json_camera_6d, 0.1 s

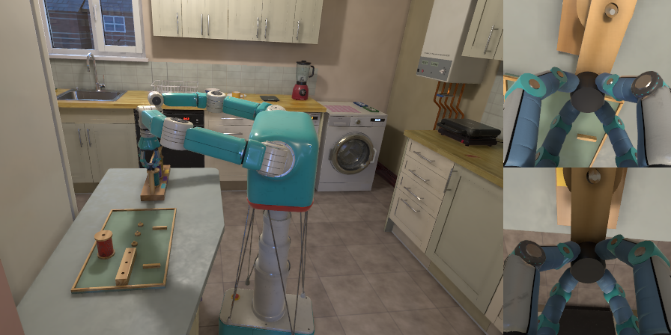R -464 -126 1601, -5 92 39, -84 -25 48, 23, tips 0 -17 123, 18 0 122, 0 19 122, -18 0 123. L -422 -12 1335, -6 92 39, 39 -34 86, 23, tips 0 19 122, 18 0 122, 0 -17 122, -18 0 122. Base. Camera 703, 5 -92 -39
{"right": {"position": [-0.464, -0.126, 1.601], "rotation": [-0.536, 0.306, -0.787, -0.843, -0.246, 0.478], "gripper": 0.023, "thumb": [0.000, -0.017, 0.123], "index": [0.018, 0.000, 0.122], "middle": [0.000, 0.019, 0.122], "ring": [-0.018, 0.000, 0.123]}, "left": {"position": [-0.422, -0.012, 1.335], "rotation": [-0.919, -0.203, 0.338, 0.390, -0.335, 0.858], "gripper": 0.023, "thumb": [0.000, 0.019, 0.122], "index": [0.018, 0.000, 0.122], "middle": [0.000, -0.017, 0.122], "ring": [-0.018, 0.000, 0.122]}, "base": [0.000, 0.000, 0.000]}

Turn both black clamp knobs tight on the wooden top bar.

{"right": {"position": [-0.465, -0.126, 1.601], "rotation": [-0.864, 0.156, -0.478, -0.500, -0.359, 0.788], "gripper": 0.008, "thumb": [0.000, -0.002, 0.115], "index": [-0.001, -0.001, 0.112], "middle": [0.000, -0.002, 0.111], "ring": [0.004, -0.001, 0.111]}, "left": {"position": [-0.422, -0.011, 1.337], "rotation": [-0.635, -0.339, 0.694, 0.770, -0.205, 0.604], "gripper": 0.008, "thumb": [0.000, 0.004, 0.115], "index": [-0.001, 0.000, 0.111], "middle": [0.000, 0.004, 0.110], "ring": [0.001, 0.000, 0.112]}, "base": [0.000, 0.000, 0.000]}
